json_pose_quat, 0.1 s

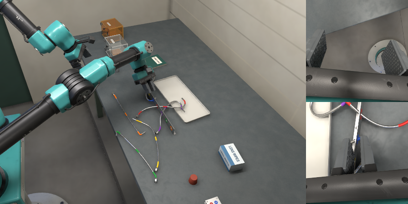R 776 84 73, 26 -58 -77, -93 -37 -4, 14. L 499 217 194, 48 0 -88, -36 -91 -20, 94. Camera 429 -876 953, 26 68 -69, 95 -32 4
{"right": {"position": [0.776, 0.084, 0.073], "rotation": [0.176, 0.773, -0.535, 0.291], "gripper": 0.014}, "left": {"position": [0.499, 0.217, 0.194], "rotation": [0.052, -0.947, 0.205, -0.241], "gripper": 0.094}}

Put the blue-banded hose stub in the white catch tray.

{"right": {"position": [0.783, 0.079, 0.072], "rotation": [0.168, 0.842, -0.456, 0.233]}}
